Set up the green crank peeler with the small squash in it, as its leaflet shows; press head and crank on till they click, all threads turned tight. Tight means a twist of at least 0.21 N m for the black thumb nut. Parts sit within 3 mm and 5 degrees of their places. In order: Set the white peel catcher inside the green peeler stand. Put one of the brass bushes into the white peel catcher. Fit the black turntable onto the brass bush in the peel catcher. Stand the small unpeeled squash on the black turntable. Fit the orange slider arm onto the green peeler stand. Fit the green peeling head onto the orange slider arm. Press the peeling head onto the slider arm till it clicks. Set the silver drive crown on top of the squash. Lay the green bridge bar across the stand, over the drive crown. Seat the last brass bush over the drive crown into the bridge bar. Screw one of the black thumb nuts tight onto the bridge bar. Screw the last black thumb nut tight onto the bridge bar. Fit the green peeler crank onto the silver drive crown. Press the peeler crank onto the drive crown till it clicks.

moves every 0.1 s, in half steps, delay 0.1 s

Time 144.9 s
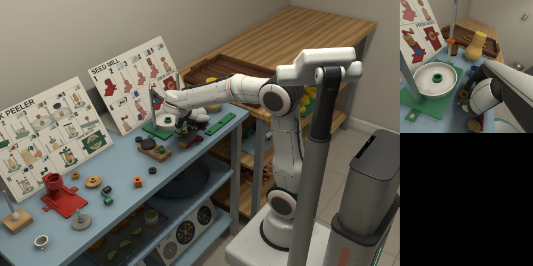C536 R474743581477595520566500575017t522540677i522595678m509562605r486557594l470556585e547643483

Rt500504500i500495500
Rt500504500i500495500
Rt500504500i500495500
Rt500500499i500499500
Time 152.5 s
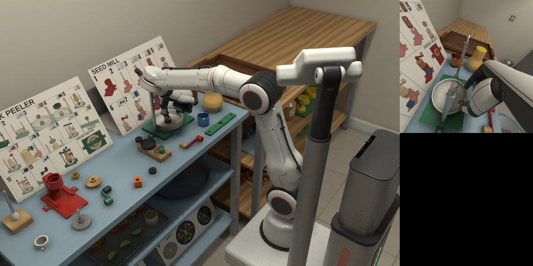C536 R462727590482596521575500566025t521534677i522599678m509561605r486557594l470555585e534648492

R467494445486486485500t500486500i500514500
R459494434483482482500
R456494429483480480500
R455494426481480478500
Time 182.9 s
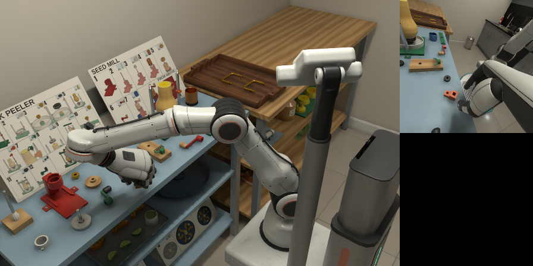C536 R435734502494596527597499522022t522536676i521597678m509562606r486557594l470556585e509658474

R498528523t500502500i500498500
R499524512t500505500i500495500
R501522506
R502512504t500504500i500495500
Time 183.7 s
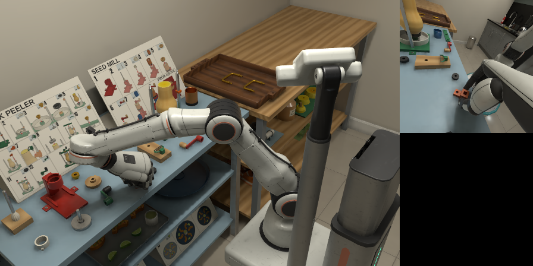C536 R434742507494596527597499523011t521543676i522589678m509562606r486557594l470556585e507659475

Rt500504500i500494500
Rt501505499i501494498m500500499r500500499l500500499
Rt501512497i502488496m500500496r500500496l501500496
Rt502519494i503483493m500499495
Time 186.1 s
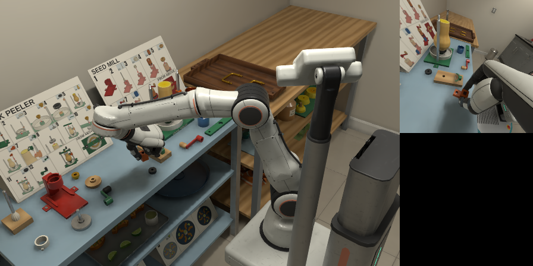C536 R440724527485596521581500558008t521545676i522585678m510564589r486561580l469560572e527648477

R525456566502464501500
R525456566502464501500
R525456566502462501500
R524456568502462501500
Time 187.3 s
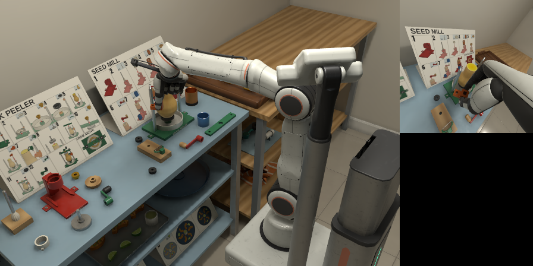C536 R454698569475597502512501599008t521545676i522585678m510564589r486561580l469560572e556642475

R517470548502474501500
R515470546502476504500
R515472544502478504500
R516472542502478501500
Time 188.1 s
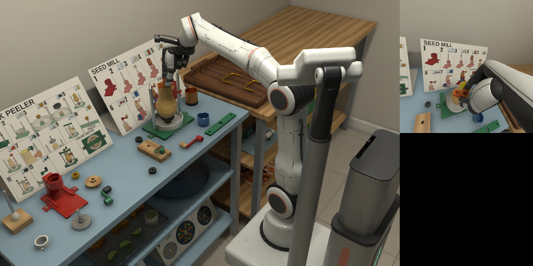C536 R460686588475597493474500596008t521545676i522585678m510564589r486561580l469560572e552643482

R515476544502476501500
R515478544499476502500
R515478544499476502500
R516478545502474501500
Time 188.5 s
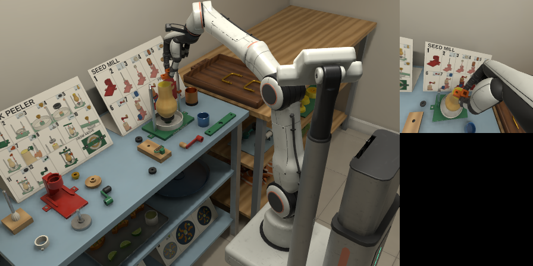C536 R463681597477597488456501590008t521545676i522585678m510564589r486561580l469560572e548645491

R515480546502472501500
R515484549499472502500
R515488549499472502500
R516498545500472500500
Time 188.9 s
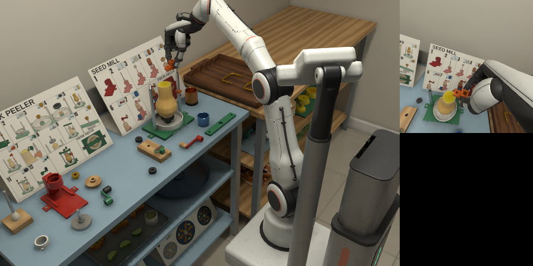C536 R466677607480597484438501579008t521545676i522585678m510564589r486561580l469560572e544650506

R512512537500476500500
R508524526499484502500
R504526511
R503520500
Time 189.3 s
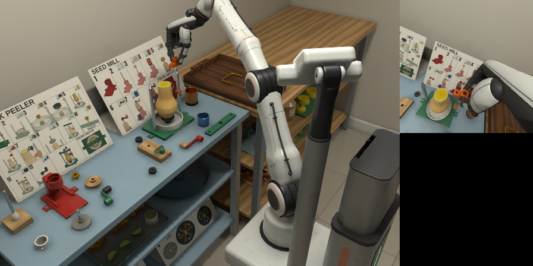C536 R468679616483597480425501566008t521545676i522585678m510564589r486561580l469560572e541658521

R501508496500500500500
hold
hold
hold
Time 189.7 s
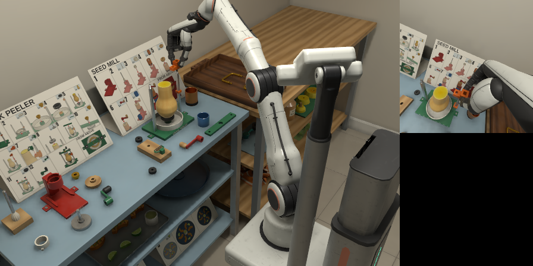C536 R469682616483596479425501566008t521545676i522585678m510564589r486561580l469560572e542658521

hold
R500496497
hold
R500498497
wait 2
R501496496
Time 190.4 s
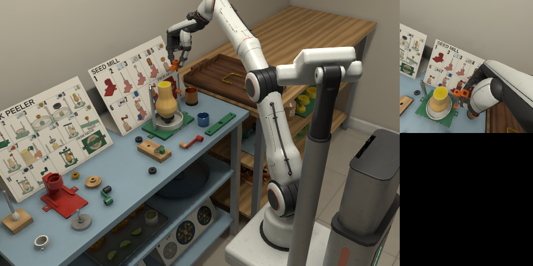C536 R468682616483596479425501566008t521545676i522585678m510564589r486561580l469560572e542658521

R501494496502502501500
R501496496
hold
hold
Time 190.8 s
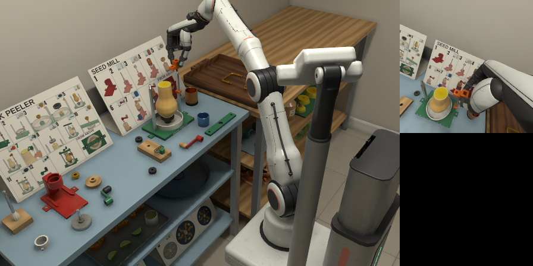C536 R468682616483596480425500567008t521545676i522585678m510564589r486561580l469560572e542657520

hold
R501504498500502500500
R501512498
R501518498500502500500
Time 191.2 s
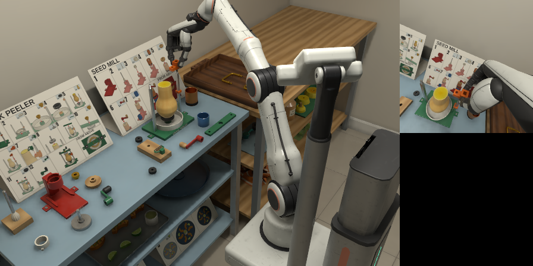C536 R468683616483596480426500567008t521545676i522585678m510564589r486561580l469560572e542656519

R502524497
R502536497
R501544498
R501548498
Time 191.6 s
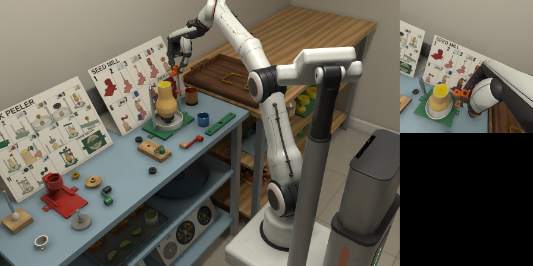C536 R468690616483596480426500568008t521545676i522585678m510564589r486561580l469560572e543655517

R501550498
R501550498
R501546498
R502538497
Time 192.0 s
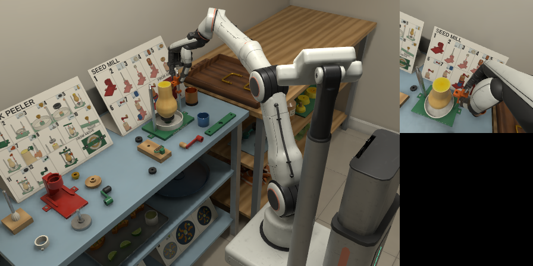C536 R468701616483596480426501567008t521545676i522585678m510564589r486561580l469560572e544654514

R502530497
R501522498
R501514498
hold
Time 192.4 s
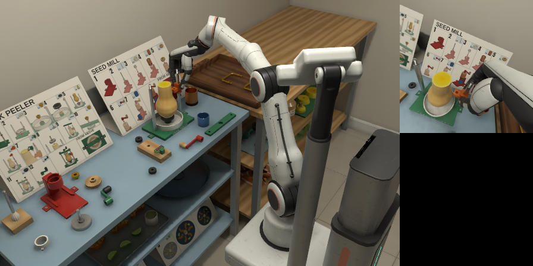C536 R468708616482596480426500567008t521545676i522585678m510564589r486561580l469560572e544653513

R501498498
hold
hold
Rt502514496i502486496
Rt501505499i501495499
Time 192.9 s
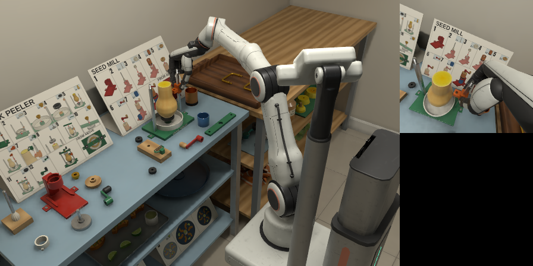C536 R468708616483596480426500567008t521545676i522585678m510564589r486561580l469560572e544653513

Rt500499500i500501500
Rt500499500
Rt500498500i500502500
Rt500498500
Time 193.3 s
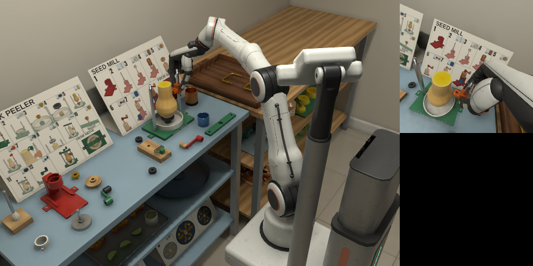C536 R468708616483596480426500567011t521544677i522587679m510564589r486561580l469560572e544653513

Rt500495500i499506500m500499502r500499502l500499502
Rt500496500i499505499m500500503r500500505l500500504
Rt500499500m499498510r500499506l500498505
Rm499499506r500499504l501497508
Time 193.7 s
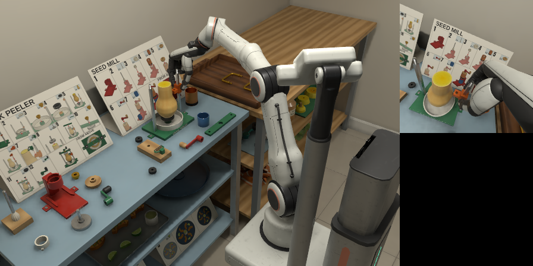C536 R468708616483596480426500567017t521539677i522592678m510563591r486561583l468559575e544653513

Rt501499500i500503500m499499510r500495506
R508496503t500498500m500500507r500497506l501499503
R514492511m500500507r500499506l501500502
R523488522t500499500r500500503l501500502
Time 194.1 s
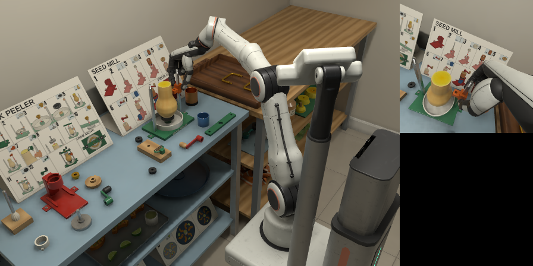C536 R469708617483597480426500568019t521539677i522596678m509561602r486556591l469556582e544653514

R530484530m500501502r500500502
R535482534r500500501l500499502
R533484532
R526486525m500500501
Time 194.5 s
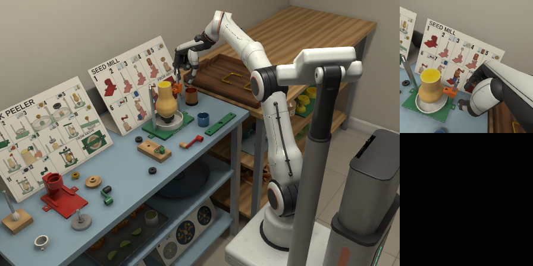C536 R475705624482596480426500568020t521538676i522596678m509562605r486557593l469556584e545656519

R516490515l501500500
R506494505
hold
hold
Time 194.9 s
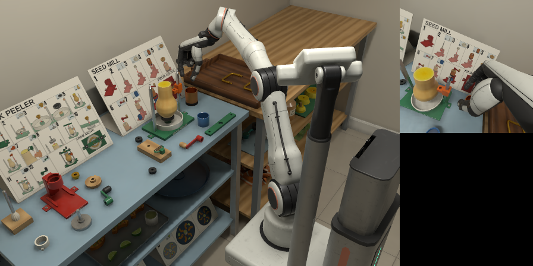C536 R478703627482596480426500568020t521538676i522596678m509562605r486557594l470555585e546658523

hold
R505490486t500495500i499504500
R509480474
R518464453500500497500
R523454437500502497500t500498500
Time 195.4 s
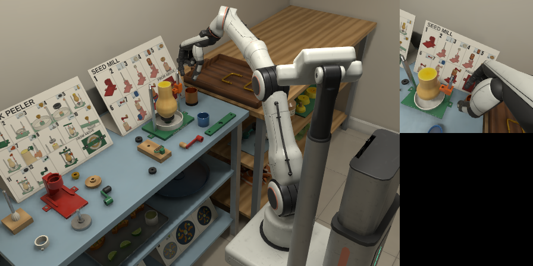C536 R480701623483596480426500568026t521534677i521599678m509562606r486557594l470555585e546656520

R528442423500502497500
R531438418498502496500
R532436414498502496500
R532436414498500496500
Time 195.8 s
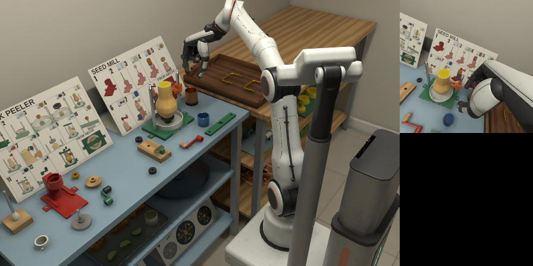C536 R487687605484597481428502569027t521533676i521600678m509562606r486557594l470555585e552647500

R531436413498500496500
R528440413496502495500
R519454409496502495500
R507474408496502495500
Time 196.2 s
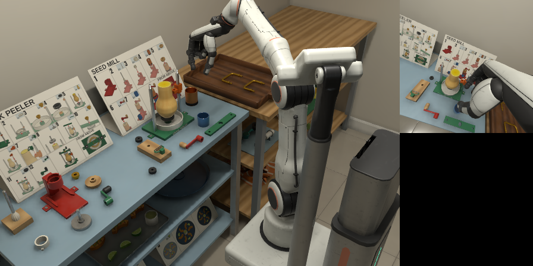C536 R492675586486597481429504571027t521533676i521600678m509562606r486557594l470555585e556643483

R488506413496500495500
R467538425496500495500
R452564441496502495500
R447576455
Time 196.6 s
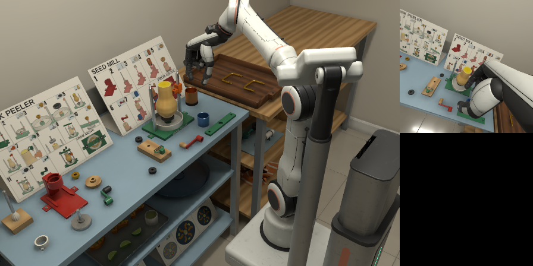C536 R488680571488597480430507572027t521533676i521600678m509562606r486557594l470555585e559642472

R445580461500502497500
R445582463
R442582464498502499500
R444582465498502499500
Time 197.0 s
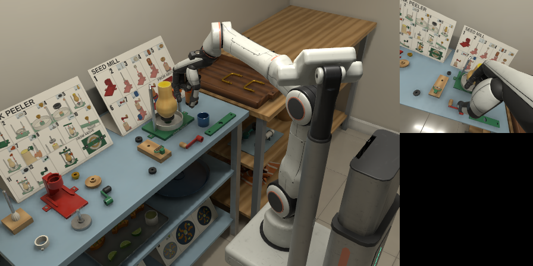C536 R476698562491597479432509572027t521533676i521600678m509562606r486557594l470555585e562642468

R444582465500502500500
R445582463500504500500
R448578466
R454568471500502500500
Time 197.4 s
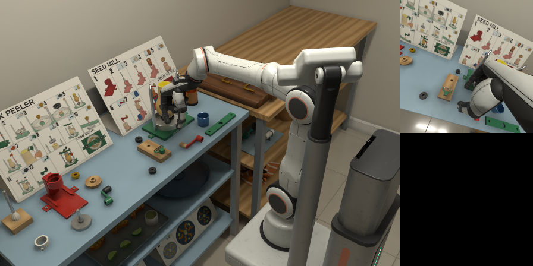C536 R463716554492597478433511573027t521533676i521600678m509562606r486557594l470555585e562642469

R466550479
R478530489
R491512496
hold
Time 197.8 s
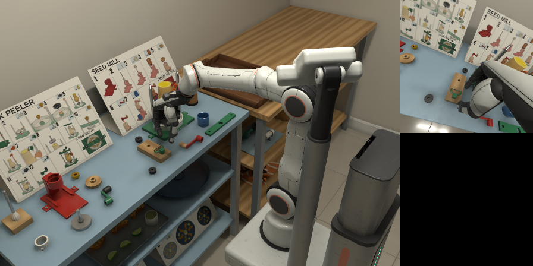C536 R457726550493597478433511574027t521533676i521600678m509562606r486557594l470555585e560642472

hold
R503498500
R504500498
R510504493
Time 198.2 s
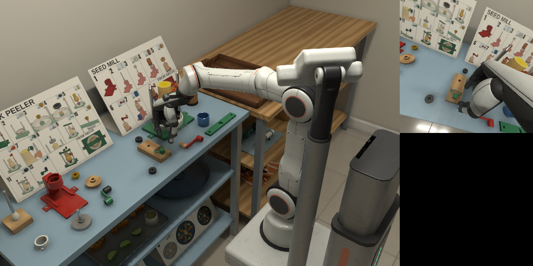C536 R457726550492597478433511574027t521533676i521600678m509562606r486557594l470555585e560642472

R519510484
R530518473
R537524465
R532528471
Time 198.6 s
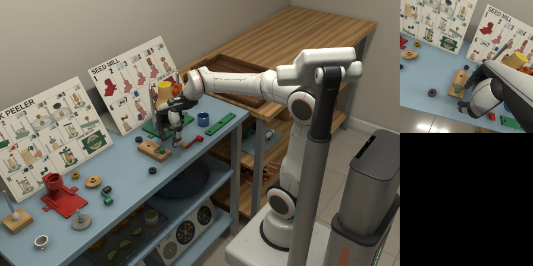C536 R462729546492597479433511574027t521533676i521600678m509562606r486557594l470555585e564642469

R519528484
R506530495
R499528502
R489518512
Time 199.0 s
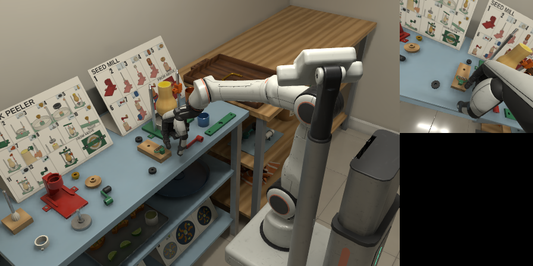C536 R465736543492597479433511574027t521533676i521600678m509562606r486557594l470555585e567643466

R481506518
R475500516
R470498510
R470498500
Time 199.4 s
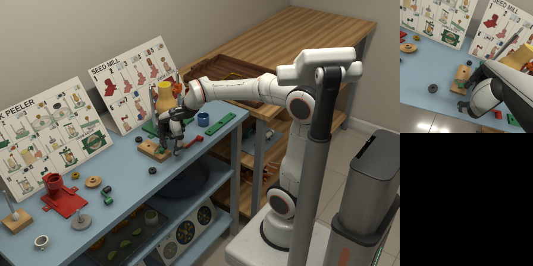C536 R459737546492597478433511574027t521533676i521600678m509562606r486557594l470555585e562642471

R473498492
R480500490
R489498492
R496488495
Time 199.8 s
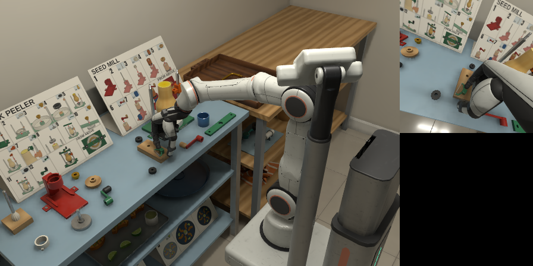C536 R455737544492597478433511574027t521533676i521600678m509562606r486557594l470555585e560642472

R501478498t500503500i500498500
R504468505498500503500t500505500i500495500
R508466509495498506500t500505500
R514476515492498511500t500504500i500495500
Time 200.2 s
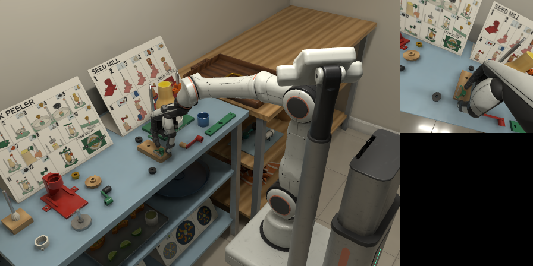C536 R455731545490597477433510573021t521537676i521596678m509562606r486557594l470555585e561642471

R516492519489496514500t500499500i500499500
R516502522488496516500t500504499i500495499m500500499r500500499l500500499
R517502520487496518500t500501500i500498500m499500500r500500501l500501500
R517504520486496519500t500503499i500497499r500501500l500500499
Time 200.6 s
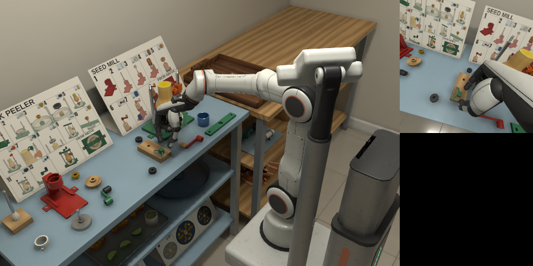C536 R457731548481593469430509571017t521539676i522593678m509562605r486557593l470555584e561642471

R518504523486496519500t501509498i501491498m500500497r500501497l500500498
R519506524484496521500t500499500i499500500m500500501r499500500l500499500
R519506524483494522500t500504499i500495499m500500499r500500499l500500499
R520506527482494524500t499496502i499505502m500500502r500500502l501500502
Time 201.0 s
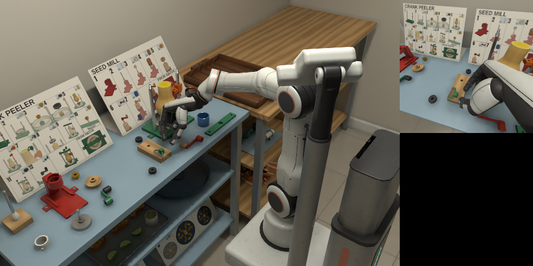C536 R460731553467584456426505567012t522543675i522589677m509561605r486557593l469555584e557642478

R520506530482494524500t500502500i500497500m500501500r500501500l501500500
R518506526484496521500t501509498i502491497m500500496r500501497l501501497
R516504519488496516500t500499500i500502500m499500501r500500501l500500501
R508502509493498510500m499500502
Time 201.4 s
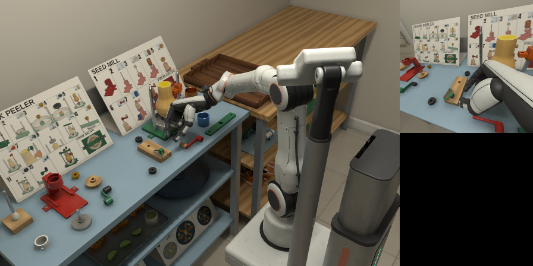C536 R463732558457573447423501564004t522548675i523584676m509562602r486558591l470556582e554643486

Rt499493502l500500502
hold
Ri500501500
hold
Rm499500500
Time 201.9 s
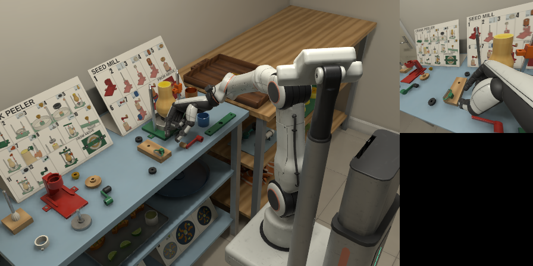C536 R464732558456571445423501563015t521541677i523591678m508562606r486557594l470556584e553644489

R501500498i500501500
R501502498
Ri500501500m499500500
Ri500501500
Ri500501500m498499500
Ri501501500m499499499
R498500493
